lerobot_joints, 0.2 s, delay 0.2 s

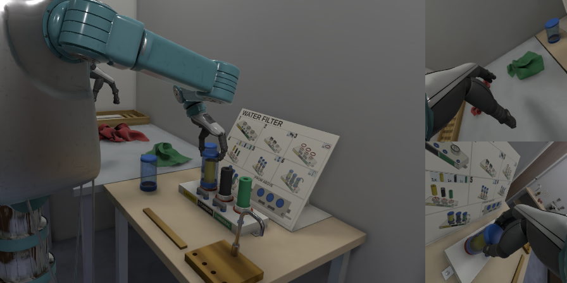R joints 75 28 -90 85 54 -111 146, 488 -241 144, -1 0 -100, 0 -100 0, 46, tips 15 14 124, 22 76 125, 3 75 125. L joints 74 61 -77 126 46 -76 68, 458 237 247, 0 0 -100, -100 0 0, 96, tips 15 12 123, 21 -106 124, 4 -106 125. Torso joints 390. Base. Camera -364 -775 480, 81 51 -28, 55 -83 7
{"right_j1.pos": 74.8, "right_j2.pos": 27.7, "right_j3.pos": -90.4, "right_j4.pos": 84.8, "right_j5.pos": 54.5, "right_j6.pos": -110.9, "right_j7.pos": 146.5, "right_grip.pos": 48, "right_thumb_x.pos": 14.9, "right_thumb_y.pos": 14.4, "right_thumb_z.pos": 124.2, "right_index_x.pos": 21.7, "right_index_y.pos": 75.9, "right_index_z.pos": 125.1, "right_middle_x.pos": 3.3, "right_middle_y.pos": 75.3, "right_middle_z.pos": 125.1, "left_j1.pos": 74.0, "left_j2.pos": 60.9, "left_j3.pos": -77.2, "left_j4.pos": 126.4, "left_j5.pos": 45.5, "left_j6.pos": -76.3, "left_j7.pos": 67.9, "left_grip.pos": 100, "left_thumb_x.pos": 15.2, "left_thumb_y.pos": 12.0, "left_thumb_z.pos": 123.1, "left_index_x.pos": 21.2, "left_index_y.pos": -105.7, "left_index_z.pos": 124.2, "left_middle_x.pos": 4.1, "left_middle_y.pos": -106.2, "left_middle_z.pos": 125.3, "t1.pos": 390.4, "forward.pos": 0.0, "left.pos": 0.0, "turn_left.pos": 0.0}

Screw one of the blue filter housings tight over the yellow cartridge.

{"right_j1.pos": 80.8, "right_j2.pos": 19.8, "right_j3.pos": -98.0, "right_j4.pos": 63.2, "right_j5.pos": 79.0, "right_j6.pos": -110.1, "right_j7.pos": 170.7, "right_grip.pos": 33, "right_thumb_x.pos": 19.5, "right_thumb_y.pos": 55.3, "right_thumb_z.pos": 111.1, "right_index_x.pos": 20.1, "right_index_y.pos": 49.4, "right_index_z.pos": 117.3, "right_middle_x.pos": 4.3, "right_middle_y.pos": 59.6, "right_middle_z.pos": 120.4, "left_j1.pos": 74.1, "left_j2.pos": 60.9, "left_j3.pos": -77.2, "left_j4.pos": 126.3, "left_j5.pos": 45.7, "left_j6.pos": -76.3, "left_j7.pos": 67.8, "left_grip.pos": 100, "left_thumb_x.pos": 15.2, "left_thumb_y.pos": 12.0, "left_thumb_z.pos": 123.1, "left_index_x.pos": 21.2, "left_index_y.pos": -105.7, "left_index_z.pos": 124.2, "left_middle_x.pos": 4.1, "left_middle_y.pos": -106.2, "left_middle_z.pos": 125.3, "t1.pos": 390.0, "forward.pos": 0.0, "left.pos": 0.1, "turn_left.pos": 0.0}
